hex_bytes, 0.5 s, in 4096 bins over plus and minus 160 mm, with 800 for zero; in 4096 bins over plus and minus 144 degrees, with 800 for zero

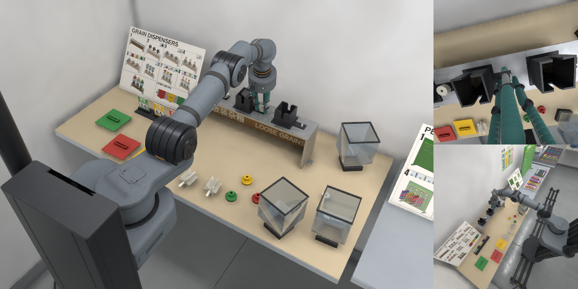R 172 980 1237, 9 97 22, 100 -8 -4, 27. Base. Camera 1164, 0 69 72, 100 1 0

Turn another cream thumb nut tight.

7FD7FF804803800B81FF9800800800
